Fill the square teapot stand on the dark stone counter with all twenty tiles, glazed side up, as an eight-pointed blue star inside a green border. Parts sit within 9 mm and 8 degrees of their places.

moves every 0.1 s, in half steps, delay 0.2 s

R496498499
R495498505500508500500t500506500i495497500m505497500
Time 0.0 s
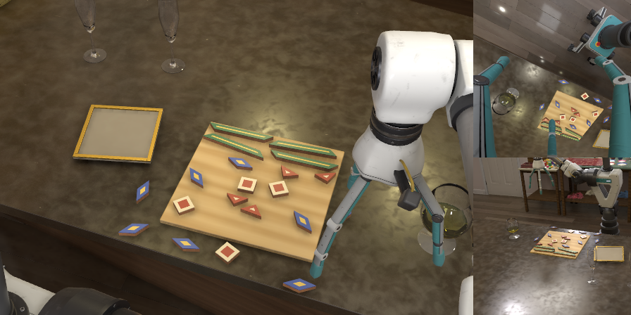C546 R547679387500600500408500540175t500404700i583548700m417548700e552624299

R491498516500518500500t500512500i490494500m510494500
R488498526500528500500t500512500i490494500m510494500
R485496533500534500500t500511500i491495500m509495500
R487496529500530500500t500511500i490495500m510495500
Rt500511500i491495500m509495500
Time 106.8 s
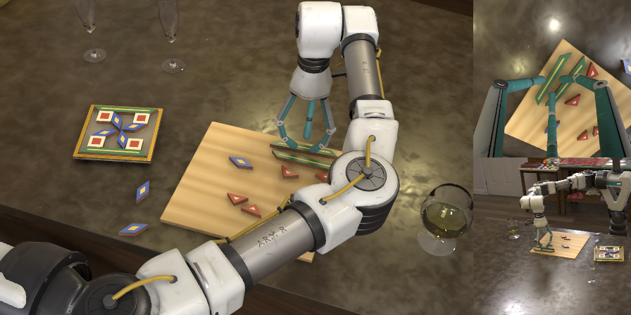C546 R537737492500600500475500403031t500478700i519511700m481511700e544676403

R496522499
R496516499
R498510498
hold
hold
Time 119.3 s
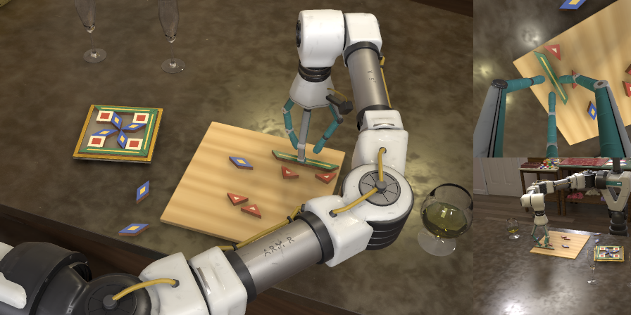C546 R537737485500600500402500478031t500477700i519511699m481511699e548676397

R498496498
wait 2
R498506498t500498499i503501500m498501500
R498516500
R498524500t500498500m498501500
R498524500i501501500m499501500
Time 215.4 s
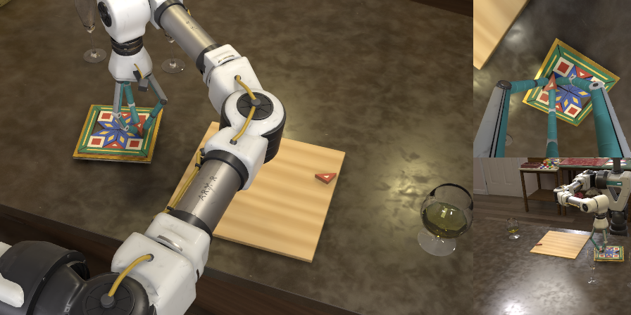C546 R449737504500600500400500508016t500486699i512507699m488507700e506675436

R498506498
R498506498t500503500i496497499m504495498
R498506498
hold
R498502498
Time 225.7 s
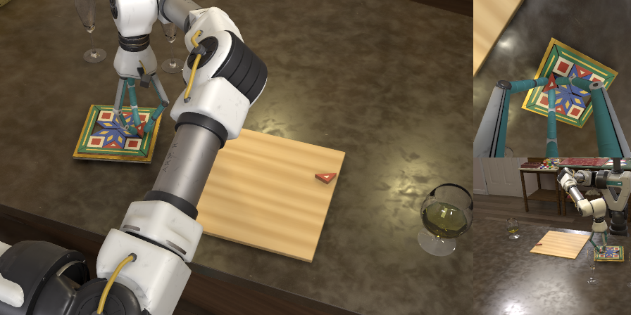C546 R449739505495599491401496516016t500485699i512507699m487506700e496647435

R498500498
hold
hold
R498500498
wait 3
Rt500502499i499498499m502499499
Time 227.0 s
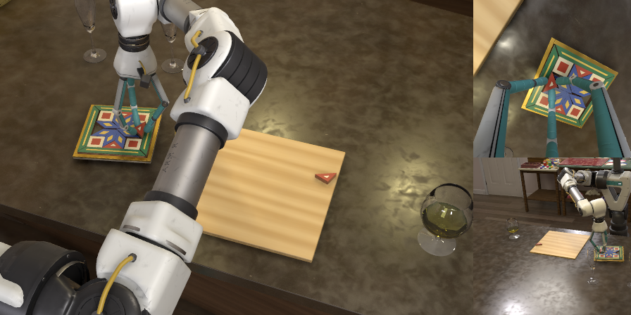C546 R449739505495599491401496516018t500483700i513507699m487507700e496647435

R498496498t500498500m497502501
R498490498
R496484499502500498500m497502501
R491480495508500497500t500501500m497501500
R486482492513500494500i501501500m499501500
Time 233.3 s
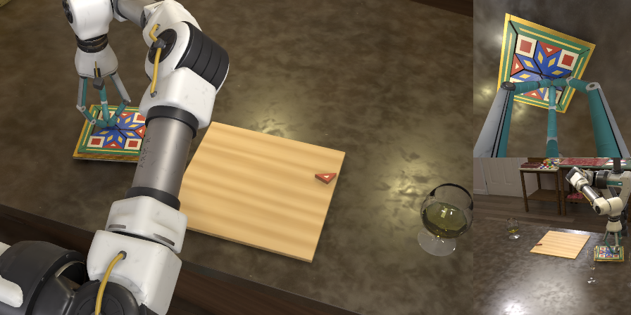C546 R431739510500600500404500529004t500492699i507504699m493504699e482646439

hold
Rt500500499
hold
hold
hold
R505490495t500494500i505503500m495503500
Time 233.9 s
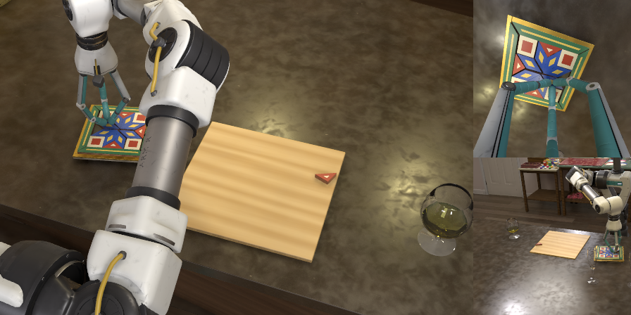C546 R431738510500600500404500529004t500491699i507504699m493504699e482645438

R519484493t500488500i510506500m490506500
R544480484500502500500i510506500m490506500
R569482476500504500500
R596486467m498501500
R615490462500504500500
R626494456500504500500
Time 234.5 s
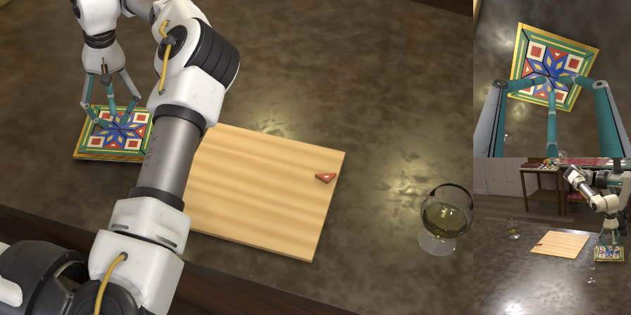C546 R437736508500600500405500530028t500480699i518510699m482510699e488642436

R632498455500504498500
R632498455500504498500
R630498455500504498500e600510442
R630498455498504500500
R633498457498504500500
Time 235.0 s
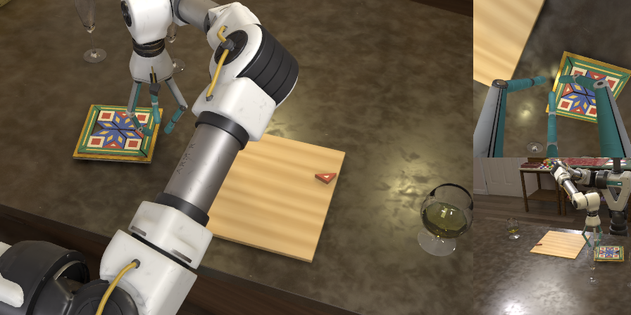C546 R465735499500600501406500533029t500480699i518511699m482511699e512638423

R633496457498504498500
R630496455500504498500e584524433
R630498455500504498500e582534433
R632500455e575530430
R633498457500504500500e565524430
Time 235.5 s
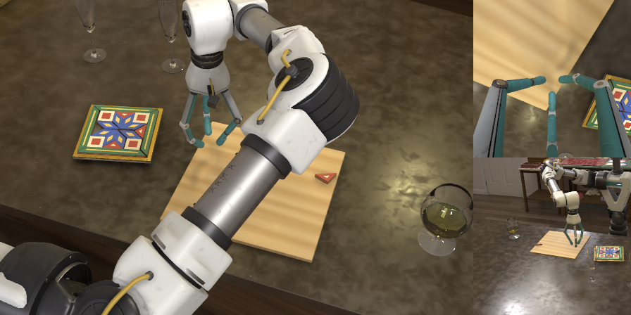C546 R490734491500600500407500536029t500480699i518511699m482511699e527640411

R632498455500504498500e559524431
R631498457500504498500e558538435
R631496457500504498500e554540436
R626498456
R621500459498504500500
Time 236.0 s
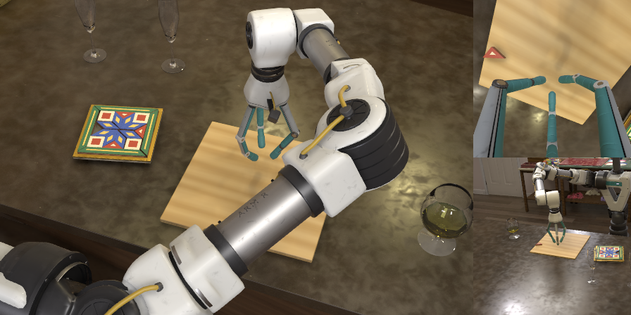C546 R518735482500600501408500538029t500480699i518511699m482511699e541646396

R604502466500504498500
R584504471500506498500
R559508478500504498500
R540508485
R519506493
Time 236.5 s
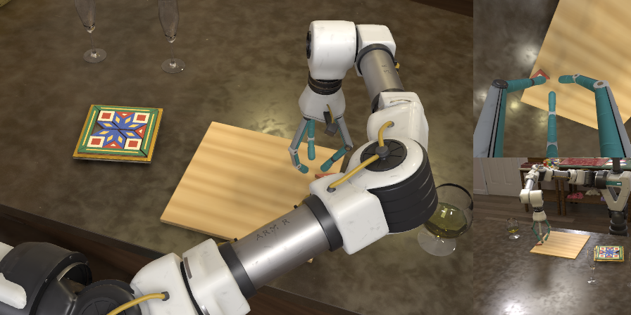C546 R542735474500600500409500541029t500480699i518511699m482511699e549651385

hold
hold
hold
R498508498
R498516498
R498522498
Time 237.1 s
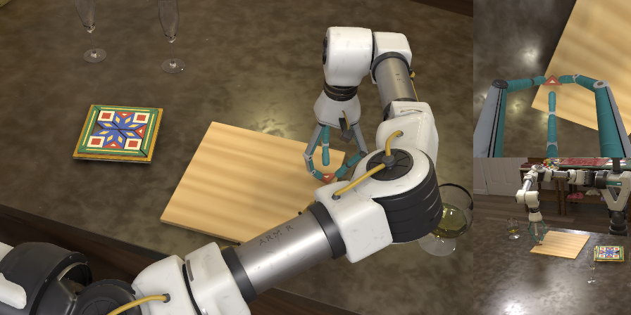C546 R547737472500600500409500542029t500480699i518511699m482511699e550653383

R498520498
R496514499
R496510499
hold
hold
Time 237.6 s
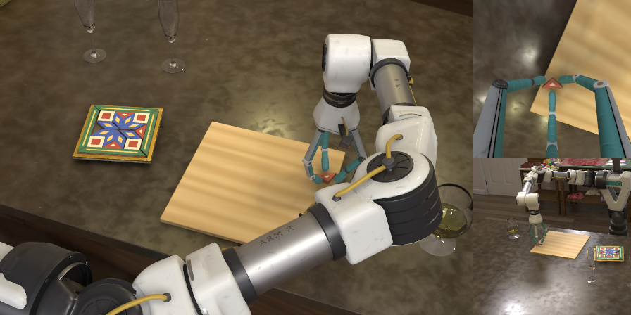C546 R547741472500600500409500542029t500480699i518511699m482511699e551654383

hold
hold
R498496498
hold
hold
hold
R498496500
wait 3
Rt500502500i498499500m502499500
Rt500504500i496498500m504498500
Rt500504500m504498500
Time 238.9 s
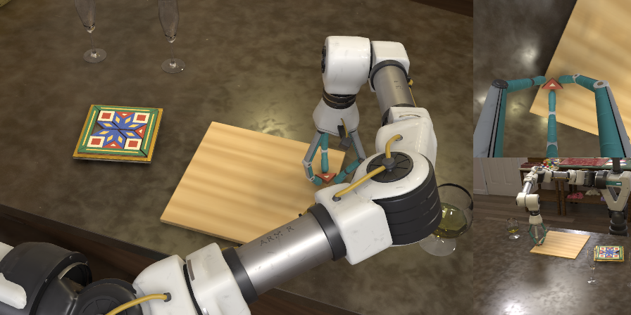C546 R547742472500600500409500542028t500480699i518510699m482510699e551655384

Rt500504500i496498500m504498500
Rt500504500i496498500m504498500
Rt500504500i496498500m504498500
Rt500499500i500499500m500499500
Rt500503499i496497498m504497498
hold
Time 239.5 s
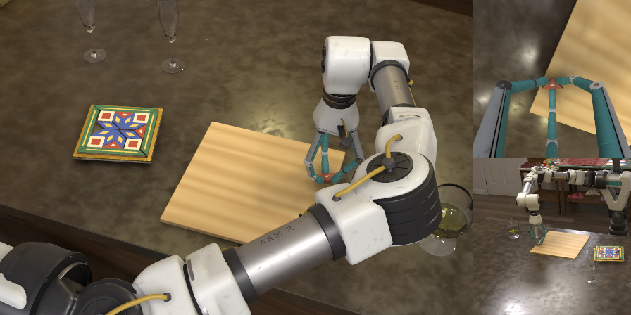C546 R547742472500600500409500542017t500486700i513508700m487508700e551655384

Rt500504499i495498499m505498499
R498496498
R498488498
R496478499m505497498
R484466503500498500500
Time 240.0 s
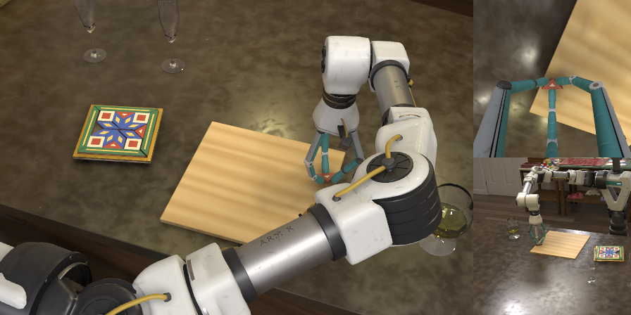C546 R547741472500600500409500542016t500486699i513507700m488507700e551655384

R467460508500494500500
R434462516500482500500e486480523
R407470524500470500500e478478534
R382482531500460500500
R368488537500458500500
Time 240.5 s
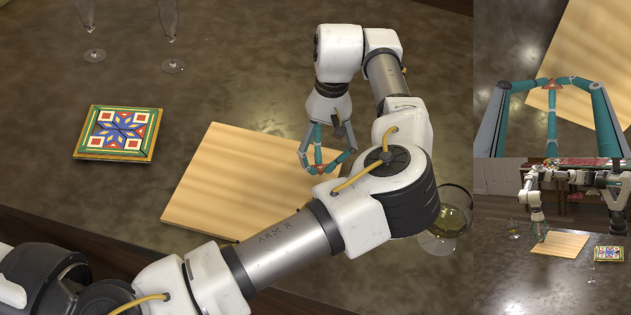C546 R541736474500600500407500537016t500486699i513507700m488507700e550652384

R361494538500456500500
R359496539500456500500
R360498536500456500500
R360498536500458500500e450494572
R360498536500458502500e444494575
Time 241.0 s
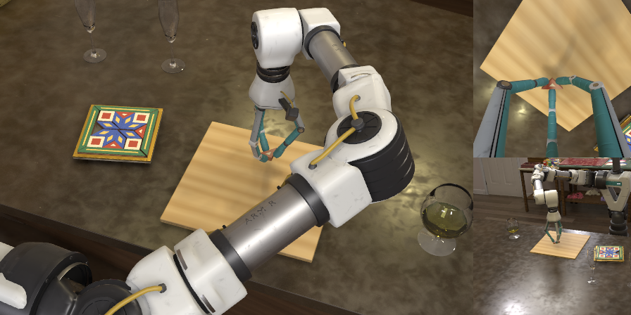C546 R515734482500600500400500507016t500486699i513507700m488507700e543649396

R359496539500458502500
R361498538502456502500
R361498538502456500500
R362498538502456500500
R360496536500458500500
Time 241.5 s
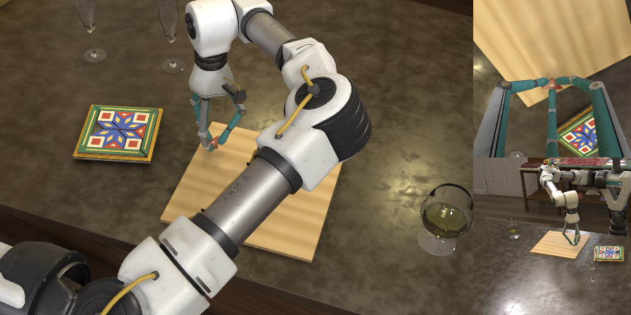C546 R484734491500600500403500474016t500486699i513507700m488507700e528647414

R360498536500458500500
R360498536500458502500
R361498538502456502500
R360498536502456502500
R364500536502456500500e394514557
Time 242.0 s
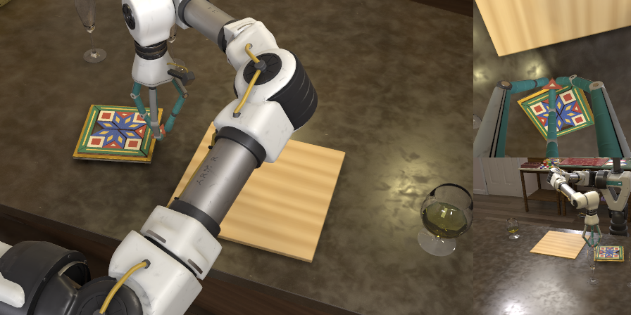C546 R458734498500600500414500449016t500486699i513507700m488507700e514648426

R372500534500456500500
R389504529500456500500
R409508524502458500500
R436512517502468500500
R457512510502480500500
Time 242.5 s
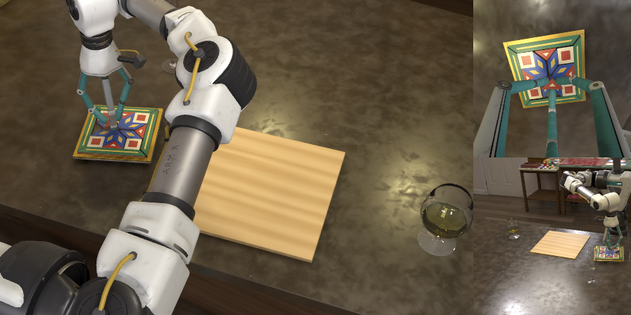C546 R433735505500600499434500425016t500486699i513507700m488507700e493651438

R478510504
hold
hold
hold
hold
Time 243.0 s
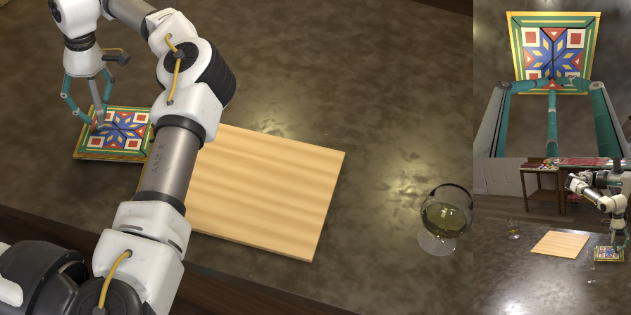C546 R426737507500600500444500417016t500486699i513507700m488507700e485654441

R498500498500498500500
R496504499
R496506499
R496508499
R498506498
R497506496
hold
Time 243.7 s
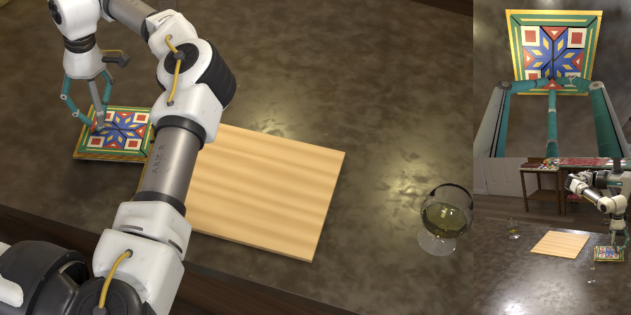C546 R426738507500600500445500417016t500486699i513507700m488507700e485655441

R498502498
hold
hold
hold
Rt500502499i496498498m503498499
Rt500501500i499499500m501499500
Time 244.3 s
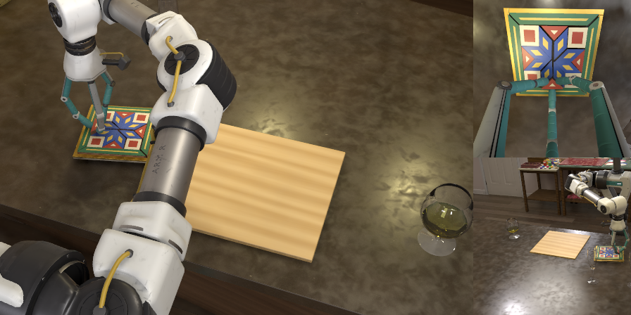C546 R426739507500600500445500417016t500486699i513507700m488507700e485655441

Rt500499500i501500500m499500500
Rt500499500i501501500m499501500
Rt500498500i502501500m498501500
Rt500497500i502502500m498501500
Rt500494500i505503500m495503500
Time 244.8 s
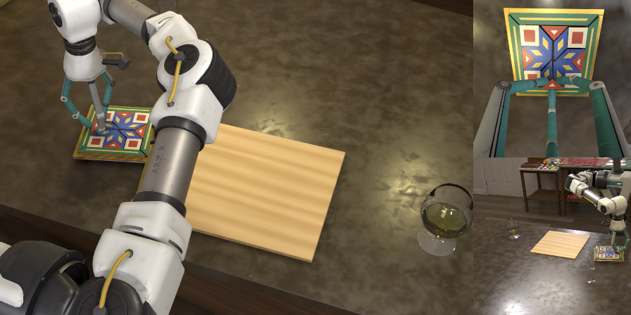C546 R426739507500600500445500417018t500485699i514508700m486508700e485655441

Rt500490500i509505500m491505500
Rt500486500i512507500m487507500
Rt500484500i514508500m486508500
Rt500483500i515509500m485509500
Rt500489500
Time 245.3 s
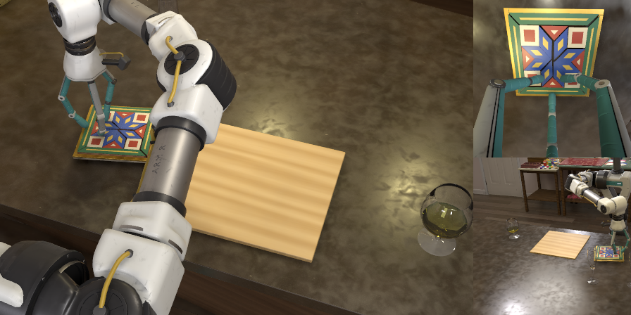C546 R426739507500600500445500417041t500473699i523513700m477513700e485655441

hold
hold
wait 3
R498490498
R498482498
R498464498
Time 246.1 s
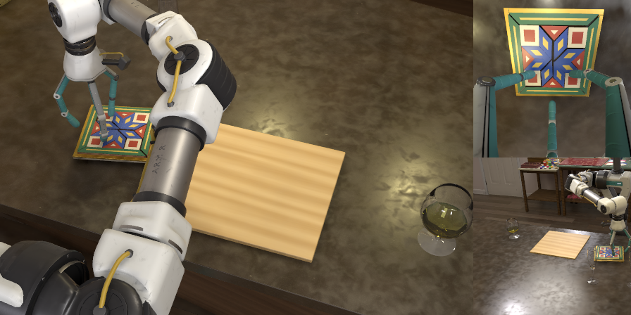C546 R426739507500600500445500417075t500456699i538522700m462522700e485655441

R500446498
R502422498
R504404497
R510392496
R518392497
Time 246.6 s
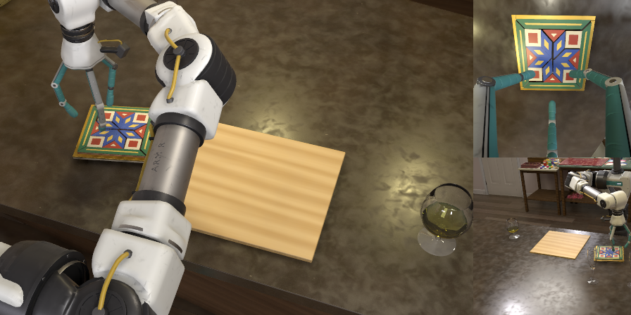C546 R426730507500600500445500417075t500456699i538522700m462522700e485652440

R536416496
R548444494
R548474494
R540488495
R521496494
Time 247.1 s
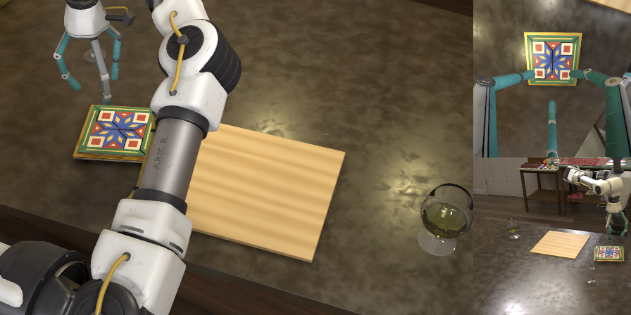C546 R432712506500600500444500417075t500456699i538522700m462522700e487643436

R510498496
hold
hold
hold
hold
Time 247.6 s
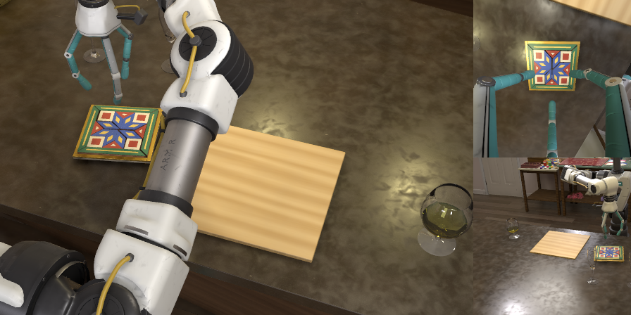C546 R437712506500600500445500417075t500456699i538522700m462522700e492643435

hold
hold
hold
hold
hold
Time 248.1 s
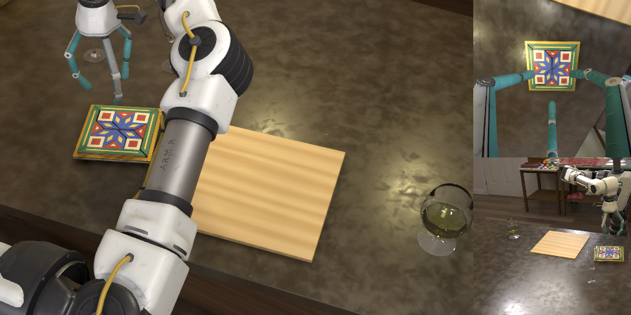C546 R437712506500600500445500417075t500456699i538522700m462522700e491643435

done
